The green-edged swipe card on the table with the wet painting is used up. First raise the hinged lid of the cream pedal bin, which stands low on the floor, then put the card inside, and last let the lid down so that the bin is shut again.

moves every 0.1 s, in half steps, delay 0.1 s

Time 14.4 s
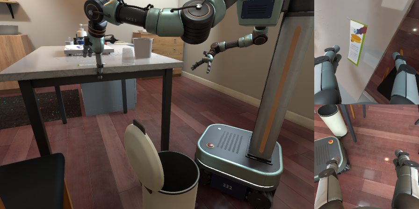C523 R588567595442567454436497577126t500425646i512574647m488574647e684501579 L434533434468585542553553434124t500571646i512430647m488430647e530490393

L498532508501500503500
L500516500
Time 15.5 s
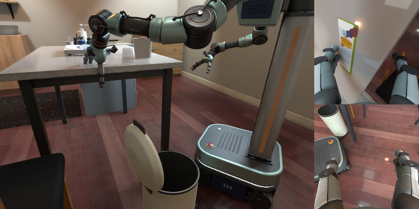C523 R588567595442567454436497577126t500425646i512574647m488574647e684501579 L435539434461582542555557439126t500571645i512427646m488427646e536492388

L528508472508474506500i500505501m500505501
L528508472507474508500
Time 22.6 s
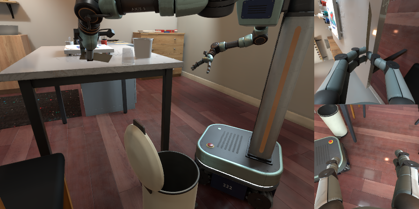C523 R588567595442567454436497577126t500425646i512574647m488574647e684501579 L436516415462561570529579446000t500506644i512494646m488494646e537473373

L524502467502502483500
L538518452499500472500
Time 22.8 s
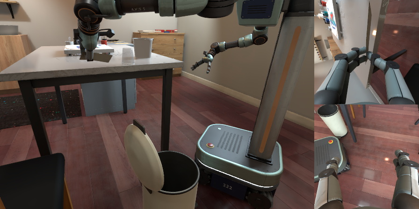C523 R588567595442567454436497577126t500425646i512574647m488574647e684501579 L437516413465562570532579447000t500506644i512494646m488494646e537472373

L551540450498498465500
L555568463495492466500
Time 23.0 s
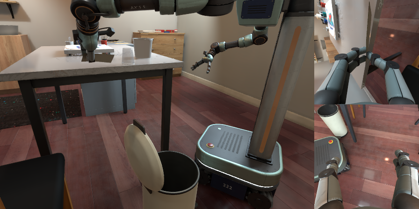C523 R588567595442567454436497577126t500425646i512574647m488574647e684501579 L441519408471566570540574446000t500506644i512494646m488494646e537472373

L555588485492486471500
L553598502490482477500
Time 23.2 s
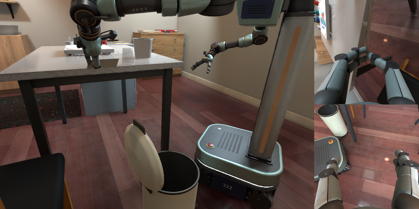C523 R588567595442567454436497577126t500425646i512574647m488574647e684501579 L447527405477570568550568447000t500506644i512494646m488494646e539473371

L554600512489480481500
L557598516490480484500
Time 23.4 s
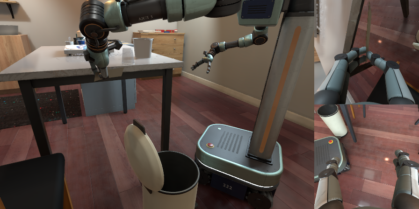C523 R588567595442567454436497577126t500425646i512574647m488574647e684501579 L452538406478574564559562448000t500506644i512494646m488494646e543474369

L559594517489478487500
L563594517488476489500
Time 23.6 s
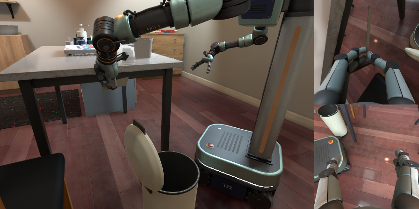C523 R588567595442567454436497577126t500425646i512574647m488574647e684501579 L458548407478577559566557451000t500506644i512494646m488494646e546475368

L567590514488476492500
L574588509490476493500
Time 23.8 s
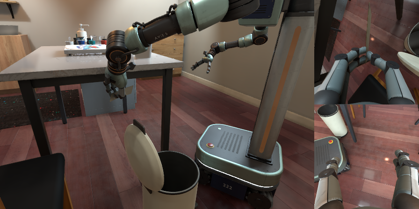C523 R588567595442567454436497577126t500425646i512574647m488574647e684501579 L464558409476581554572552454000t500506644i512494646m488494646e550475366

L575584503491474495500
L581584496491472495500
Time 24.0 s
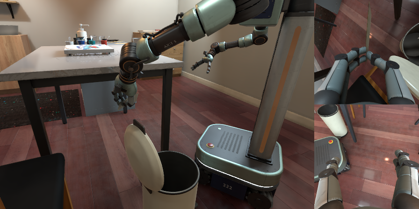C523 R588567595442567454436497577126t500425646i512574647m488574647e684501579 L471567409473583549577549459000t500506644i512494646m488494646e554477364

L579580487490472497500
L580580476491472500500
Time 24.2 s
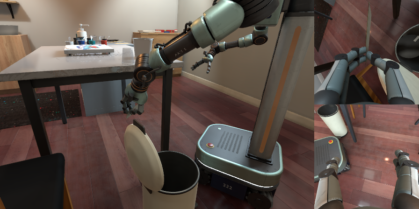C523 R588567595442567454436497577126t500425646i512574647m488574647e683501579 L479576409469585543581547465000t500506644i512494646m488494646e559479363

L575576467491472500500
L573576459491472500500
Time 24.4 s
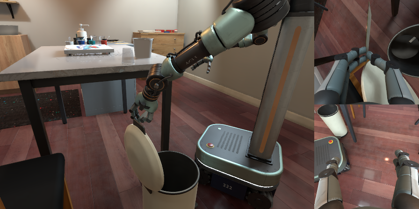C523 R588567595442567454436497577126t500425646i512574647m488574647e683501579 L487584406465586537584546472000t500506644i512494646m488494646e565483363

L569576452490472502500
L569578450490472502500
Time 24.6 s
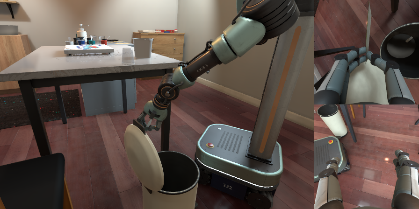C523 R588567595442567454436497577126t500425646i512574647m488574647e683501579 L494592401462587531587545479000t500506644i512494646m488494646e572487364

L569578450488470501500
L565582452488468501500
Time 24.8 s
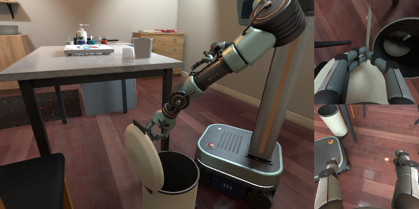C523 R588567595442567454436497577126t500425646i512574647m488574647e683501579 L501600396459588524588545486000t500506644i512494646m488494646e579492366

L560588457487468500500
L552594468487466500500
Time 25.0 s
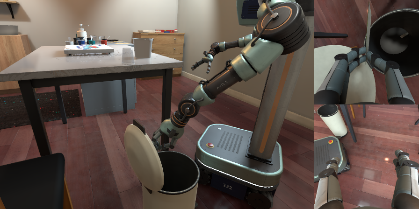C523 R588567595442567454436497577126t500425646i512574647m488574647e683501579 L508609391456588515589545495000t500506644i512494646m488494646e585498371

L544600480487464500500
L537604494486462497500
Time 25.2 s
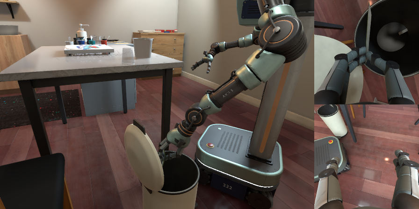C523 R588567595442567454436497577126t500425646i512574647m488574647e683501579 L513618388455589506589545504000t500506644i512494646m488494646e588506378

L530604507487464495500
L522596518488466494500
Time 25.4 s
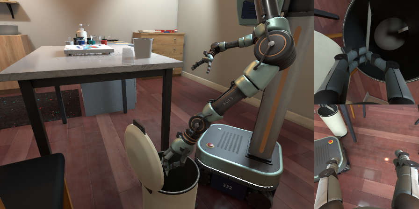C523 R588567595442567454436497577126t500425646i512574647m488574647e683501579 L516629387456590496589544513000t500506644i512494646m488494646e587514389

L519586523488466492500
L513566523490472493500
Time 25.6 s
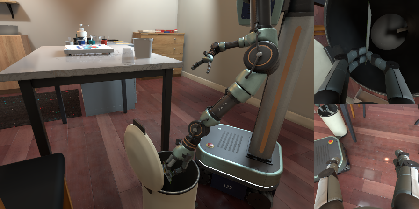C523 R588567595442567454436497577126t500425646i512574647m488574647e683501579 L519639389459590488587543522000t500506644i512494646m488494646e583520400

L513548518493478492500
L509526509496488495500
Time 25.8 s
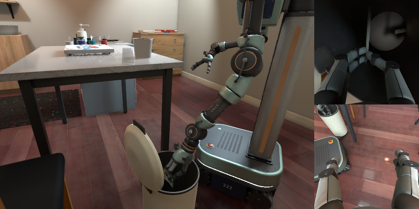C523 R588567595442567454436497577126t500425646i512574647m488574647e683501579 L520646392462591481586542529000t500506644i512494646m488494646e577522408

hold
L501502498500498500500
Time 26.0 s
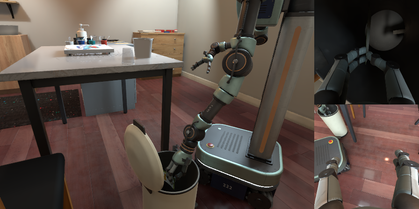C523 R588567595442567454436497577126t500425646i512574647m488574647e683501579 L521648393464591479586541532000t500506644i512494646m488494646e575523410

hold
hold
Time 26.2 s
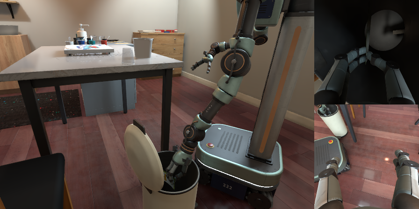C523 R588567595442567454436497577126t500425646i512574647m488574647e683501579 L521648393464591479585541532000t500506644i512494646m488494646e574523410

hold
Lt500490495i500512494m500511495
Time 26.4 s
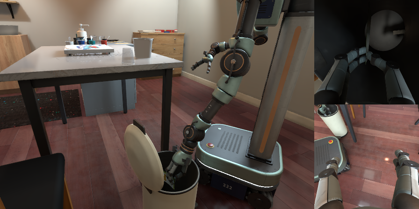C523 R588567595442567454436497577126t500425646i512574647m488574647e683501579 L521648392464591479585541532000t500506644i512494646m488494646e574523410

hold
hold
L499498497
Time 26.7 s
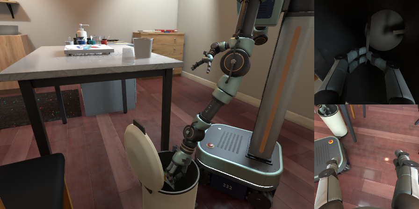C523 R588567595442567454436497577126t500425646i512574647m488574647e683501579 L521648392465591479585541532000t500506644i512494646m488494646e574523410

hold
hold
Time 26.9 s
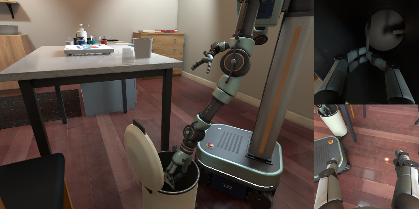C523 R588567595442567454436497577126t500425646i512574647m488574647e683501579 L521648392465591479585541532000t500506644i512494646m488494646e574523410

hold
Lt500494497i500507497m500506497
Lt500499500i500501500m500501500
Lt500501500i500499500m500499500
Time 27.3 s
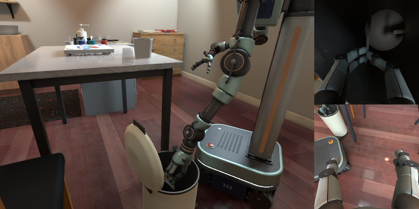C523 R588567595442567454436497577126t500425646i512574647m488574647e683501579 L521648392465591479585541532000t500507644i512494646m488494646e574523410

Lt500502500i500498500m500498500
Lt500503499i500497499m500497499
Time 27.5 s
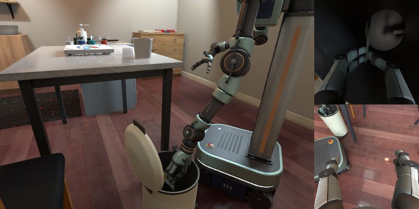C523 R588567595442567454436497577126t500425646i512574647m488574647e683501579 L521648392465591479585541532000t500508645i512492647m488493647e574523410

Lt500507500i500493500m500493500
Lt500516501i500485500m500485500
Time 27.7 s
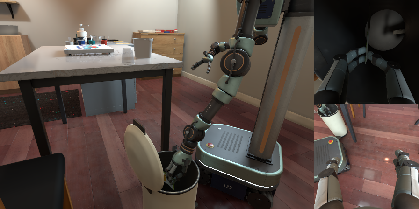C523 R588567595442567454436497577126t500425646i512574647m488574647e683501579 L521648392465591479585541532002t500510644i512491646m488491646e574523410

Lt500522502i500479501m500479501
Lt500517501m500482501
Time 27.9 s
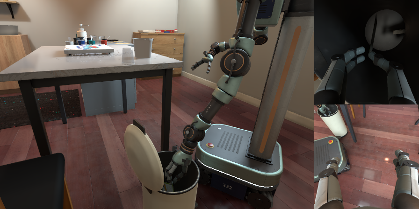C523 R588567595442567454436497577126t500425646i512574647m488574647e683501579 L521648392465591479585541532020t500519645i512482646m488483646e574523410

Lt500510500i500489500m500489500
hold
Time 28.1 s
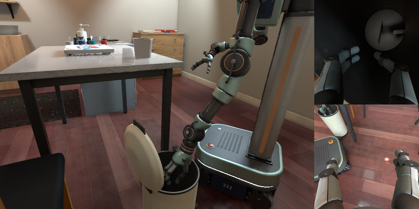C523 R588567595442567454436497577126t500425646i512574647m488574647e683501579 L521648392465591479585541532043t500531646i512471647m488471647e574523410

hold
hold
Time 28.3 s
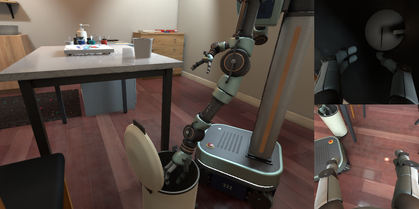C523 R588567595442567454436497577126t500425646i512574647m488574647e683501579 L521648392465591479585541532047t500533645i512468647m488469647e574523410

hold
hold
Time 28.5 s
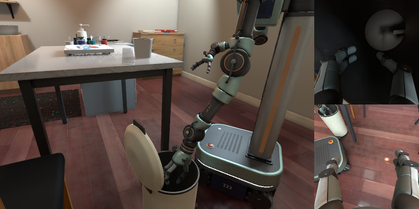C523 R588567595442567454436497577126t500425646i512574647m488574647e683501579 L521648392465591479585541532048t500533645i512468647m488468646e574523410

hold
L498494499498500499500
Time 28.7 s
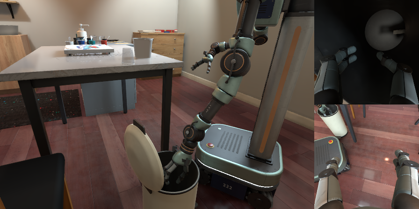C523 R588567595442567454436497577126t500425646i512574647m488574647e683501579 L521648392465591479585541532048t500533645i512468647m488468646e574523410

L491476495495498502500
L481456493491498504500
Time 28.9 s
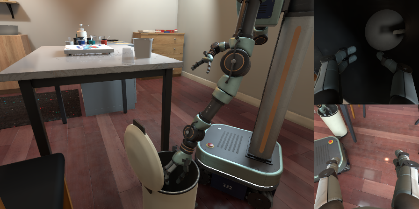C523 R588567595442567454436497577126t500425646i512574647m488574647e683501579 L520647392465591478586541532048t500533645i512468647m488468646e576522408

L478434491490496506500
L475420492488496505500
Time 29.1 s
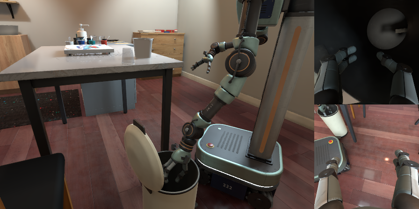C523 R588567595442567454436497577126t500425646i512574647m488574647e683501579 L518642391463589474584544531048t500533645i512468647m488468646e582521403

L476410490488494505500
L474402493487494504500
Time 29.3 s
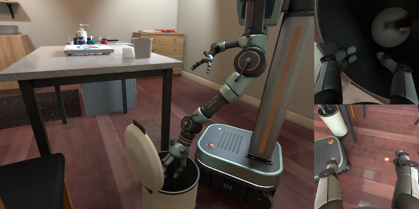C523 R588567595442567454436497577126t500425646i512574647m488574647e683501579 L516633390463588470583546531048t500533645i512468647m488468646e586519397

L475398492487494503500
L476396494490496502500
